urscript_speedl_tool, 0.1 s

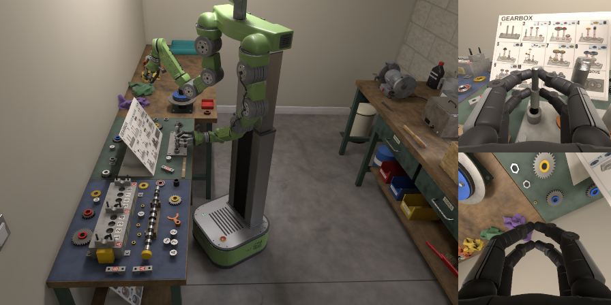R -450 907 2006, -33 93 18, -49 0 -87, 0, tips 18 -7 146, 18 6 146, -18 6 146, -18 -7 146. L -247 1115 1658, -97 1 -23, -23 1 97, 5, tips 19 11 145, 18 -10 146, -18 -12 146, -18 15 146. Base. Camera 2023, 3 58 81, 100 -5 0

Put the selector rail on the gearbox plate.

speedl(in_tool([0.000, 0.000, 0.000, 0.00, 0.00, 0.00]), a=5) # right
rq_move(255) # right
set_thumb([0.000, 0.000, 0.000]) # right
set_index([0.000, 0.000, 0.000]) # right
set_middle([0.000, 0.000, 0.000]) # right
set_ring([0.000, 0.000, 0.000]) # right
speedl(in_tool([-0.048, 0.009, 0.004, -0.03, -0.05, 0.08]), a=5) # left
rq_move(255) # left
set_thumb([0.000, 0.000, 0.000]) # left
set_index([0.000, 0.000, 0.000]) # left
set_middle([0.000, 0.000, 0.000]) # left
set_ring([0.000, 0.000, 0.000]) # left
set_base([0.000, 0.000, 0.00])
